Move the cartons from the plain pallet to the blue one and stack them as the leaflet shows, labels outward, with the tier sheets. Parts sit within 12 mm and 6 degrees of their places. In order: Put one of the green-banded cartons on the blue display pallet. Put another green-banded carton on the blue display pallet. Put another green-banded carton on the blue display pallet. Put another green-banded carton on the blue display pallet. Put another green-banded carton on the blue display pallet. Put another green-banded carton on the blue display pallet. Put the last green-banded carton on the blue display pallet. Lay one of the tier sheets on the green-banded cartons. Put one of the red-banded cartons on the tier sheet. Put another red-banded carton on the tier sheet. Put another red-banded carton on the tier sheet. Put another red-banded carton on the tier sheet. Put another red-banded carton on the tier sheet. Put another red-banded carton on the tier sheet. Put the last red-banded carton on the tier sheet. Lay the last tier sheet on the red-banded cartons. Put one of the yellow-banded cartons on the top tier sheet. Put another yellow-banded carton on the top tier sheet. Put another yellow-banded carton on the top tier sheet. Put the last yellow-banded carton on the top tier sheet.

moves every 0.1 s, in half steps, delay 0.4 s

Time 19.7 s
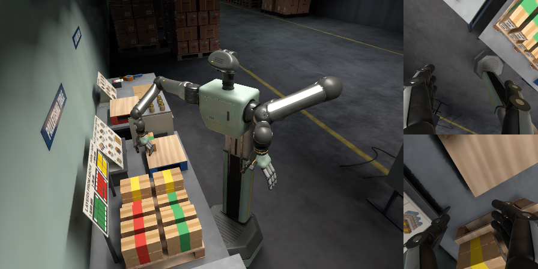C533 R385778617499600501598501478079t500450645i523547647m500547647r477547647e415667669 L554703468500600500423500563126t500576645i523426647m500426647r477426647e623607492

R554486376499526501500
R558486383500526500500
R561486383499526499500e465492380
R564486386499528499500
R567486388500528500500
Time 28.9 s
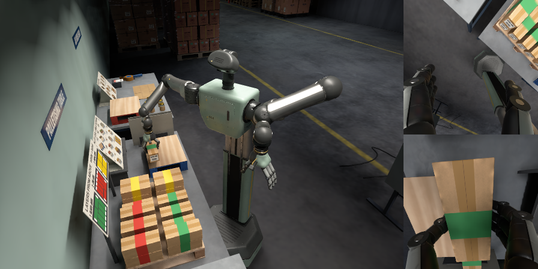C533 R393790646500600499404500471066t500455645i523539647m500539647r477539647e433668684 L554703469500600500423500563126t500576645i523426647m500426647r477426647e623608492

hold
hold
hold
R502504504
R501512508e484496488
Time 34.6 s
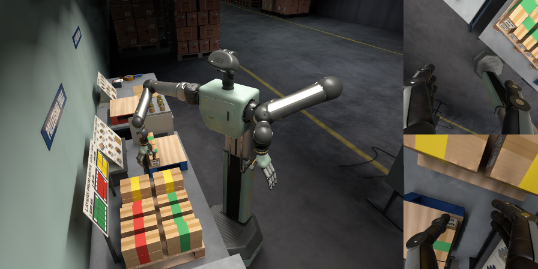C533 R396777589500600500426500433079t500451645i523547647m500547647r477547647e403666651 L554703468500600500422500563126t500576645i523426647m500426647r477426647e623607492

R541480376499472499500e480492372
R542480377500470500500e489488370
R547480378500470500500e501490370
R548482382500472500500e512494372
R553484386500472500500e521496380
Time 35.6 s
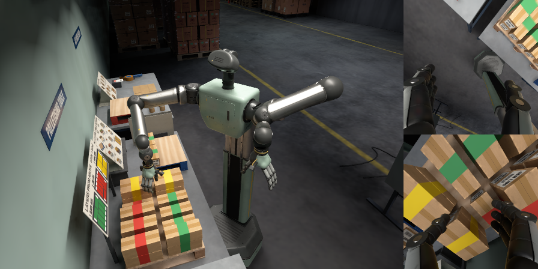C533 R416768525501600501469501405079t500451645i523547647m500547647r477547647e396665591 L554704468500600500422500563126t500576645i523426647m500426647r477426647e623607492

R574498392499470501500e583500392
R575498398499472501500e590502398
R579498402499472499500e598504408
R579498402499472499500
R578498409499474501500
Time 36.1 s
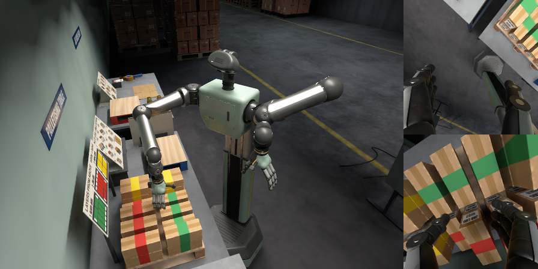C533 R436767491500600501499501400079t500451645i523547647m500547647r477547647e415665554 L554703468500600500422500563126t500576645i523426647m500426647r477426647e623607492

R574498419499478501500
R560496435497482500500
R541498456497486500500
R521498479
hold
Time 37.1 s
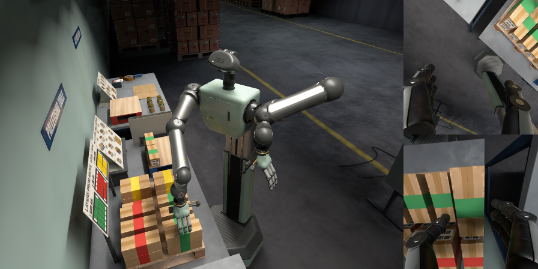C533 R464767458500600501530501405079t500451645i523547647m500547647r477547647e458670528 L554703468500600500423500563126t500576645i523426647m500426647r477426647e623607492

hold
R498498509
R496498510
hold
hold
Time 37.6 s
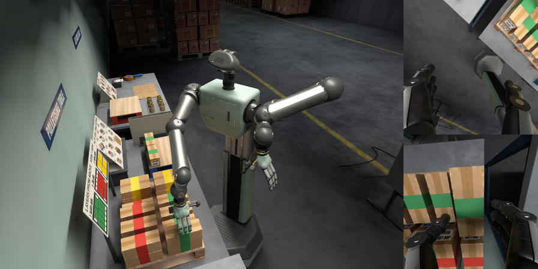C533 R464767458500600501530500404079t500451645i523547647m500547647r477547647e458670528 L554703468500600500422500563126t500576645i523426647m500426647r477426647e623607492

hold
R499518504
R499540504500502500500
R499554504
R499554504
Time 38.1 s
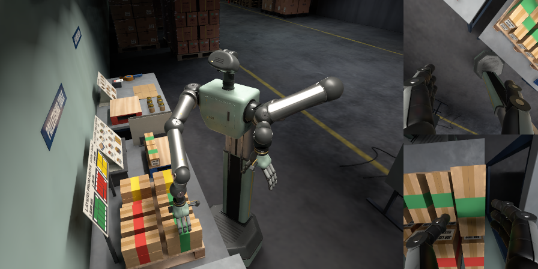C533 R463767459500600500530500404079t500451645i523547647m500547647r477547647e457670528 L554703468500600500423500563126t500576645i523426647m500426647r477426647e623607492

R502546504497500500500e524532500
R500532506e508514499
R496516507e504504498
Re505502497
R500498506500500500500
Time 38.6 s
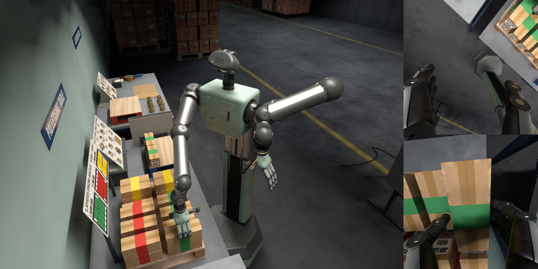C533 R463781458500600500529500404079t500451645i523547647m500547647r477547647e464679528 L554703468500600500422500563126t500576645i523426647m500426647r477426647e623607492

hold
hold
Rt500502500m500499500r500499500
Rt500505500i500496500m500496500r500496500
Ri500493500
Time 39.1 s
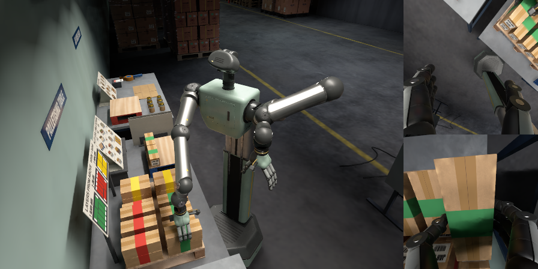C533 R463783459500600500529500404079t500451645i523547647m500547647r477547647e465679528 L554703468500600500423500563126t500576645i523426647m500426647r477426647e623607492

Rt500504500i500491500m500496500r500496500
Rt500503500i500496500m500495500r500495500
Ri500501500
Rt500499500m500495500r500495500
Rt500505500i500497500m500498500r500498500
Rt500515499i500492499m500494499r500494499
Rt500524496i500487498m500489498r500489498
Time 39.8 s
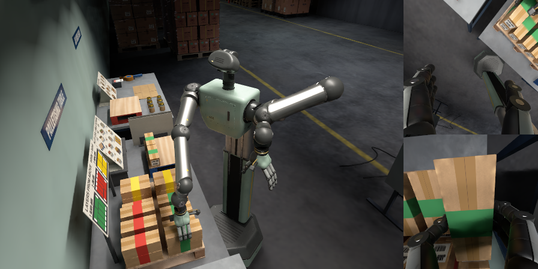C533 R463783459500600500529500404070t500455645i523542647m500543647r477542647e465679528 L554703468500600500422500563126t500576645i523426647m500426647r477426647e623607492

Rt500525495i500487498m500487498r500487498
Rt500526495i500485498m500485498r500485498
hold
Rt500525495
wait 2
R500466506
R496432507
R484398515e432416507
R475378531
R459382552
R443404570
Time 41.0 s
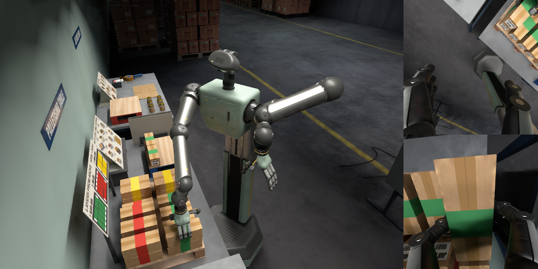C533 R463777459500600500529500404066t500457645i523541647m500541647r477541647e460674528 L554703468500600500422500563126t500576645i523426647m500426647r477426647e623607492

R429444589
R421474601e401468573
R420492605e408478579
R420494608e412486587
R429494608e426490587
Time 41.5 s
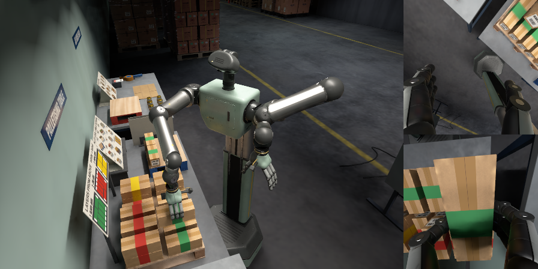C533 R453754470500600499529499404066t500457645i523541647m500541647r477541647e438656536 L554703468500600500423500563126t500576645i523426647m500426647r477426647e623607492

R429494613e432490595
R432494613e439488601
R433494615e448490604
R436496617e455494608
R442500617e463500611
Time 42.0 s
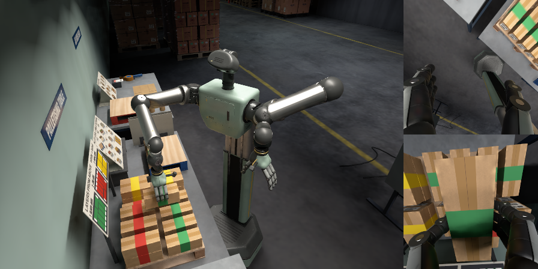C533 R430753501500600500529500404066t500457645i523541647m500541647r477541647e408649565 L554703468500600500422500563126t500576645i523426647m500426647r477426647e623607492

R446504618e473504609
R450506616e480506613
R452508623e489508618
R456506622e497518621
R462506621e506536629
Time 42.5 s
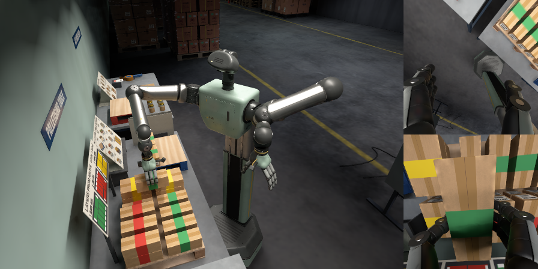C533 R413754532500600500529500404066t500457645i523541647m500541647r477541647e396648596 L554703468500600500423500563126t500576645i523426647m500426647r477426647e623607493

R464508625e518540634
R468508627e531536631
R473506623e541534625
R479506623
R482506626
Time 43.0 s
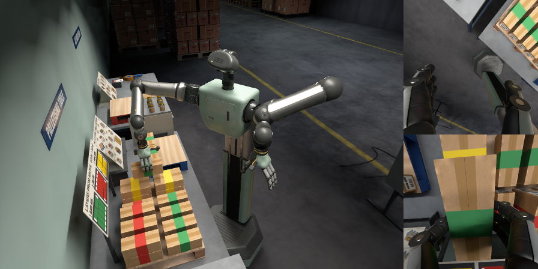C533 R401757566501600500529500404066t500457645i523541647m500541647r477541647e396655633 L554703468500600500422500563126t500576645i523426647m500426647r477426647e623607492

R485508626
R489508630e581518599 Le497500497
R493508628e579488586
R496506628e576476571
R499504628e583482566
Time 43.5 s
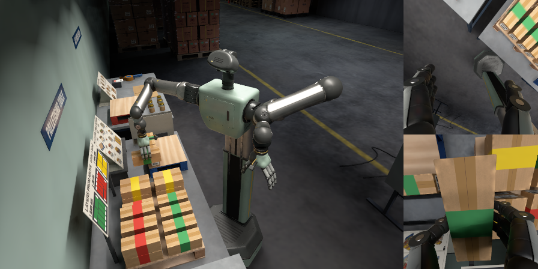C533 R394761600501600500529499404066t500457645i523541647m500541647r477541647e413666666 L554703468500600500422500563126t500576645i523426647m500426647r477426647e623607492

R502506627
R509508628
R513506630
R516506629499500501500e582486538
R519506624e573492530 Le499502501
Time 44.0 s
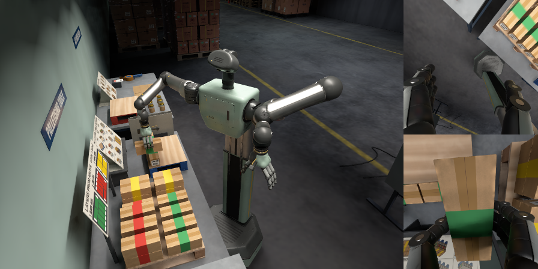C533 R393764635501600500529500404066t500457645i523541647m500541647r477541647e435663686 L554703468500600500422500563126t500576645i523426647m500426647r477426647e623607492

R523506628e565488523 Le499500501
R526504625e555486517 Le500500500
R529504624e550486513
R532504627e545486510
R536504623e534488506
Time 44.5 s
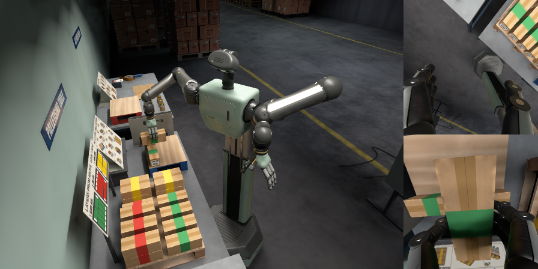C533 R397768670500600499529499404066t500457645i523541647m500541647r477541647e455659695 L554703468500600500423500563126t500576645i523426647m500426647r477426647e623607492

R537508621e523492504
R536526613e513510503
R534546597
R525574568
R514588539e483566493
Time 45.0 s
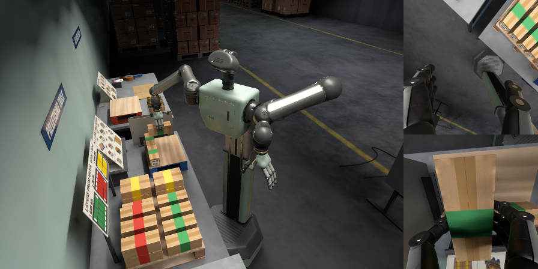C533 R405771704500600499529499404066t500457645i523541647m500541647r477541647e465657697 L554703469500600500423500563126t500576645i523426647m500426647r477426647e623607492

R504580514e484566491
R501554501e488548492
R501524496e493524496
Re497508500
hold
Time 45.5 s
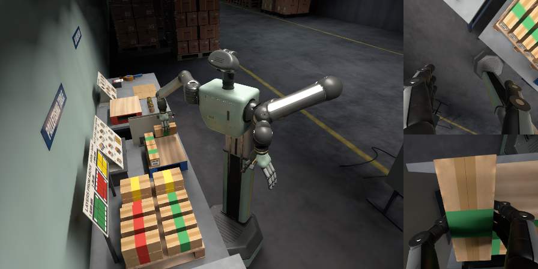C533 R410792721500600499529499404066t500457645i523541647m500541647r477541647e461671696 L554703469500600500423500563126t500576645i523426647m500426647r477426647e623607492

R503492500501500501500
hold
hold
hold
hold
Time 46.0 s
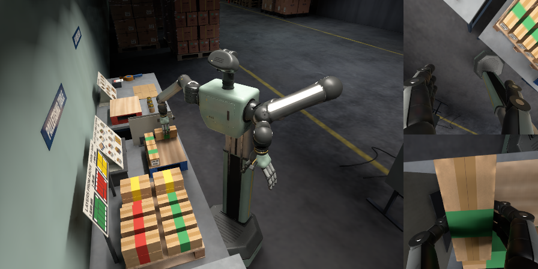C533 R410796720500600500529500404066t500457645i523541647m500541647r477541647e461674696 L554703468500600500422500563126t500576645i523426647m500426647r477426647e623607492

R501494496
R504494493
R504492493
hold
hold
R501496499
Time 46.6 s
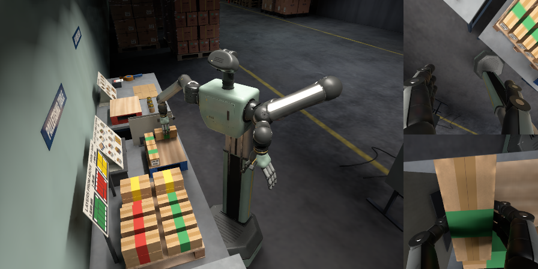C533 R410796720500600500529500404066t500457645i523541647m500541647r477541647e461674696 L554703469500600500423500563126t500576645i523426647m500426647r477426647e623607492

R496504496
R491512495
R488516495
R491516495
R494514495
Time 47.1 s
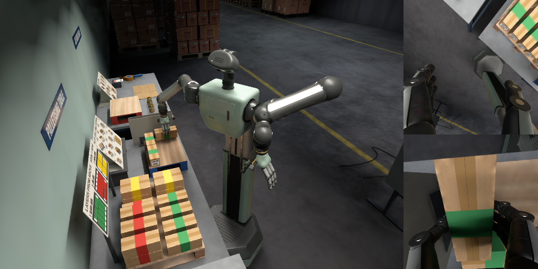C533 R410796720500600500529500404066t500457645i523541647m500541647r477541647e461675696 L554703469500600500423500563126t500576645i523426647m500426647r477426647e623607492

R499514499
R503506500
R503500500
hold
hold
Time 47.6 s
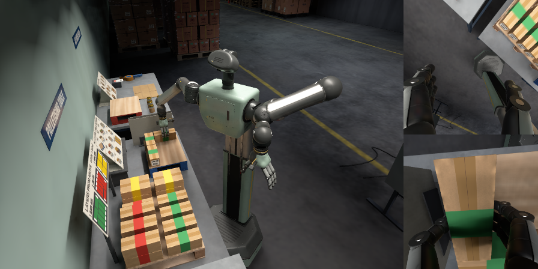C533 R408802719500600500529500404066t500457645i523541647m500541647r477541647e457680694 L554703469500600500423500563126t500576645i523426647m500426647r477426647e623607492

R500496500
hold
hold
hold
R501494499
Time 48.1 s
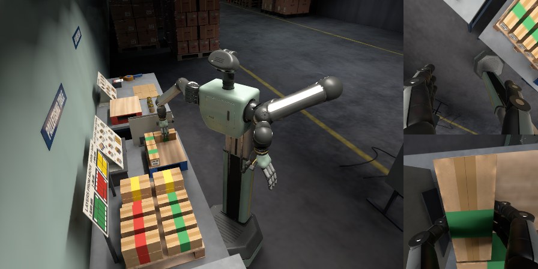C533 R408802719500600500529500404066t500457645i523541647m500541647r477541647e457680694 L554703468500600500422500563126t500576645i523426647m500426647r477426647e623607492

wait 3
R503498500t500518497i500490499m500490499r500490499
Rt500505500i500497500m500497500r500497500
Rt500499500i500501500m500501500r500501500
hold
Rt500499500i500501500m500501500r500501500
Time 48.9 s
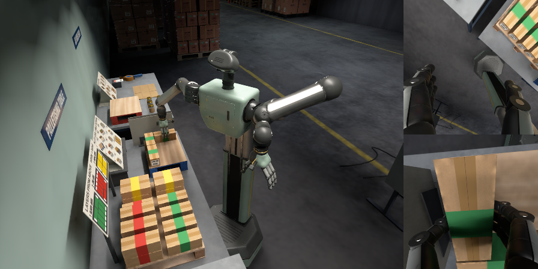C533 R408803719500600500529500404066t500457645i523541647m500541647r477541647e457680694 L554703469500600500423500563126t500576645i523426647m500426647r477426647e623607492

Ri500501500m500501500r500501500
Rt500497500i500503500m500503500r500503500
Rt500495500i500505500m500505500r500505500
Rt500495500i500504500m500504500r500504500
Rt500497500i500502500
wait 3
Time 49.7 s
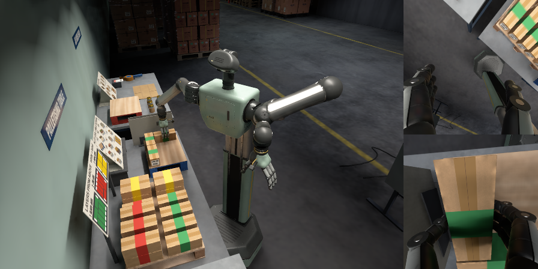C533 R408802719500600500529500404074t500453645i523545647m500545647r477545647e457680694 L554703468500600500423500563126t500576645i523426647m500426647r477426647e623607492

hold
R500498500
R500500500
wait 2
R501494499
R501470499
R500444497
R492424479
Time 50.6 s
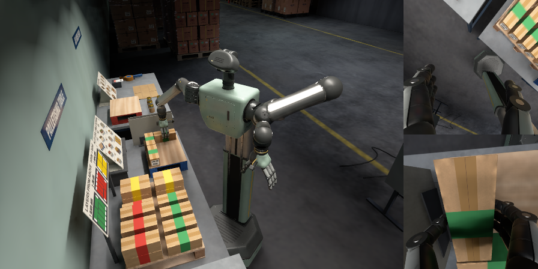C533 R408803719500600500529500404079t500451645i523547647m500547647r477547647e457680694 L554703468500600500423500563126t500576645i523426647m500426647r477426647e623607492

R479416457
R460442424
R446472398e476496494
R442490387e461512490
R443494383e454514486
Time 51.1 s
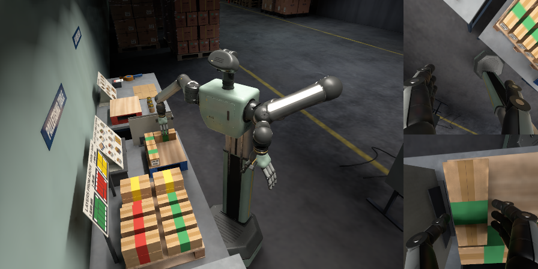C533 R406790716500600500529500404079t500451645i523547647m500547647r477547647e460669696 L554703469500600500423500563126t500576645i523426647m500426647r477426647e623607492

R451494384e451514483
R456490381e444512479
R460490379e446510476
R466490379500500500500e440512471
R471490376e439510467
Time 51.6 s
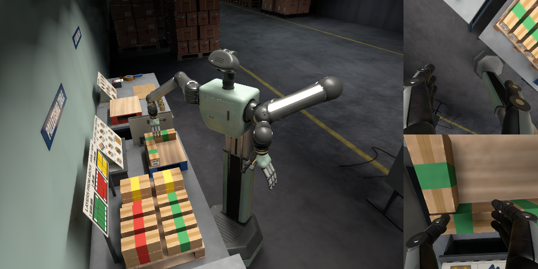C533 R392784688500600500529500404079t500451645i523547647m500547647r477547647e451670693 L554703468500600500423500563126t500576645i523426647m500426647r477426647e623607492

R480492375e433504462
R485490375e435502459
R492490373e429490450
R500488374e418468438
R510490378e419466431
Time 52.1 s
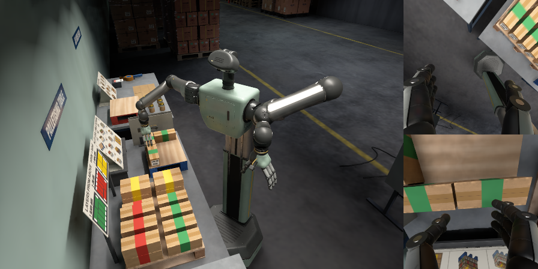C533 R382782655500600500529500404079t500451645i523547647m500547647r477547647e434672685 L554703468500600500422500563126t500576645i523426647m500426647r477426647e623607492

R519490376e431480430
R528490372
R534490380
R540490383
R548490382499502499500
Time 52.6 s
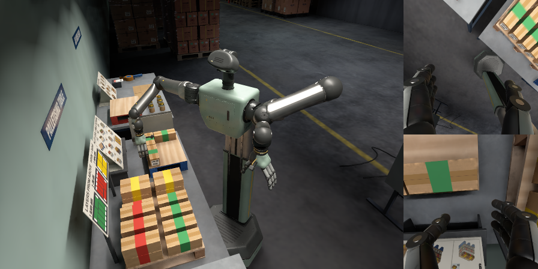C533 R381780621500600501529501404079t500451645i523547647m500547647r477547647e414666668 L554703468500600500423500563126t500576645i523426647m500426647r477426647e623607492

R556494389
R563496390
R566496395
R575498398e471500388
R578498403
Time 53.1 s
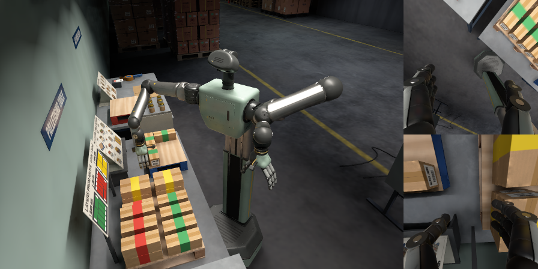C533 R391778588500600500528500404079t500451645i523547647m500547647r477547647e400665645 L554703468500600500422500563126t500576645i523426647m500426647r477426647e623607492

R581496406
R587498411
R591500415e504510381
R593502417500500500500
R588514425
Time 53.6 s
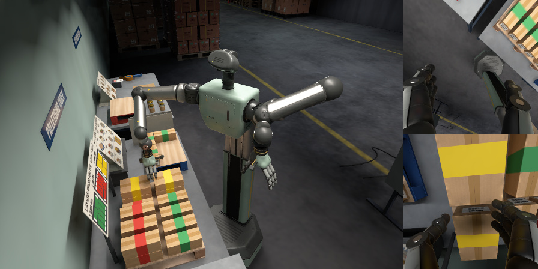C533 R410777559500600500528500404079t500451645i523547647m500547647r477547647e394667616 L554703468500600500422500563126t500576645i523426647m500426647r477426647e623607492

R578530439
R561538455
R540536474
R519522488
hold
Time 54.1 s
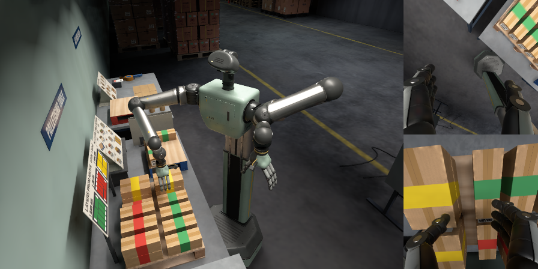C533 R434780537500600501528501404079t500451645i523547647m500547647r477547647e398672586 L554703468500600500423500563126t500576645i523426647m500426647r477426647e623607492

hold
hold
hold
hold
R499500504
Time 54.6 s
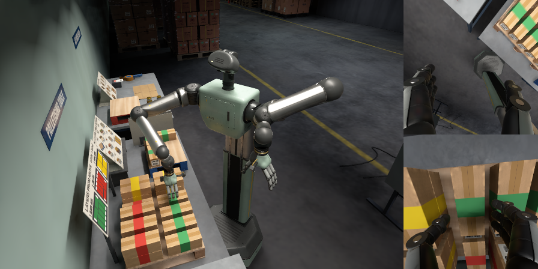C533 R441786531500600500528500404079t500451645i523547647m500547647r477547647e401677580 L554703468500600500423500563126t500576645i523426647m500426647r477426647e623608492

hold
hold
R500498503
hold
hold
R501522501e504506493
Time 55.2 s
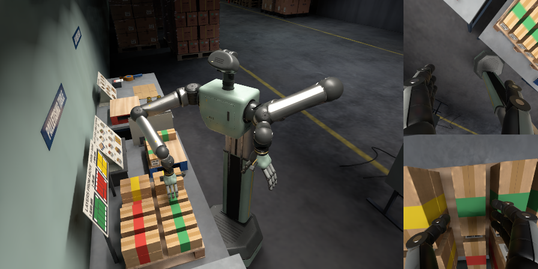C533 R441786532500600500528500404079t500451645i523547647m500547647r477547647e401677580 L554703468500600500422500563126t500576645i523426647m500426647r477426647e623608492

R500546500
R501556501
R500554500
R500548503
R500534503
R500518503
hold
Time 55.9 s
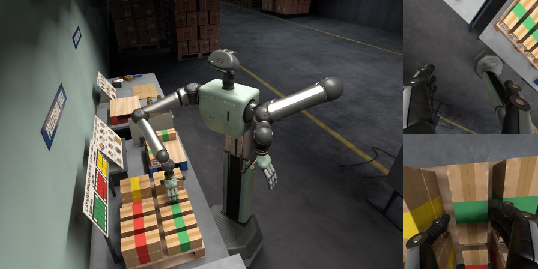C533 R441794531500600501528501404079t500451645i523547647m500547647r477547647e402681578 L554703468500600500422500563126t500576645i523426647m500426647r477426647e623607492

hold
Rt500503500i500499500m500498500r500498500
Rt500506500i500496500m500495500r500495500
Ri500496500
Ri500496500m500495500r500495500
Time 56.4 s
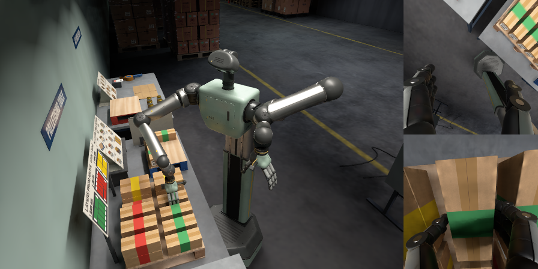C533 R441802532500600500528500404078t500451645i523547647m500547647r477547647e404686578 L554703468500600500423500563126t500576645i523426647m500426647r477426647e623607492

Rt500503500i500495500m500495500r500495500
Rt500499500i500495500m500499500r500495500
Rt500501500i500500499r500500499
Rt500510500i500497500m500496500r500496500
Rt500520497i500492499m500491499r500492499
Rt500526496i500487499m500487499r500487499
Rm500486499r500487499
R500494503t500524495i500485498m500485498r500485498
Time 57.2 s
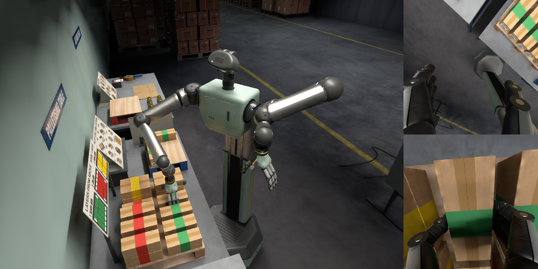C533 R441802531500600500528500404068t500457645i523542647m500542647r477542647e404686578 L554703468500600500422500563126t500576645i523426647m500426647r477426647e623607492

R500468503
R499434501t500522496i500486499r500486499e485460508
R495398503i500487499m500486499e478438515
R489376512m500487499r500487499e475424526
R476370521t500521497i500488499e474422541
R461380535e474428562 Le496500496
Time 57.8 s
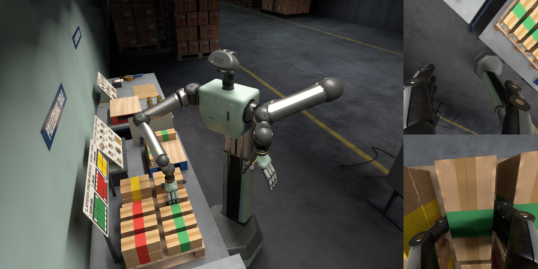C533 R441798532500600500528500404066t500458645i523542647m500542647r477541646e404685578 L554703468500600500423500563126t500576645i523426647m500426647r477426647e623607492

R438408555e475442585
R421440571e478462609
R414468584e486474621
R412486593e496488625
R417496597500500500500e507502624
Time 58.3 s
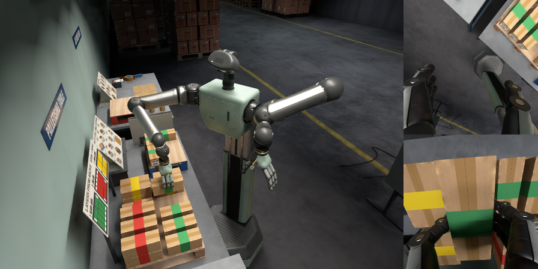C533 R434768537500600500528500404066t500457645i523542647m500541647r477541647e397666589 L554703468500600500423500563126t500576645i523426647m500426647r477426647e623608492

R420496600e516502627
R428496605e526502622
R436496609e535506614
R442496614
R450496616
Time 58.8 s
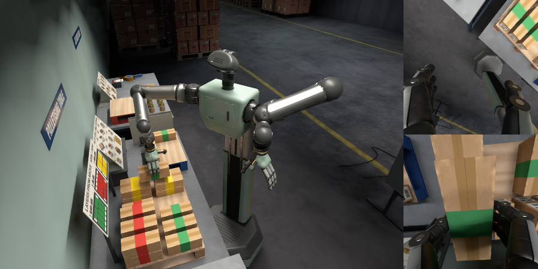C533 R409763564501600500528499404066t500457645i523541647m500541647r477541647e395661629 L554703468500600500423500563126t500576645i523426647m500426647r477426647e623608492

R459500621
R468504621
R479506626
R488506628
R500504626
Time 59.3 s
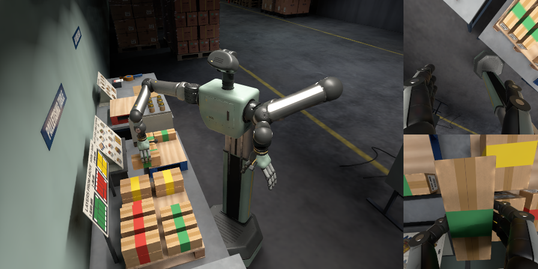C533 R393764595501600499528499404066t500457645i523541647m500541647r477541647e408664660 L554703468500600500422500563126t500576645i523426647m500426647r477426647e623608492

R509504626
R522504626500498500500e593502564
R529504624
R537506624
R543504624e593488540
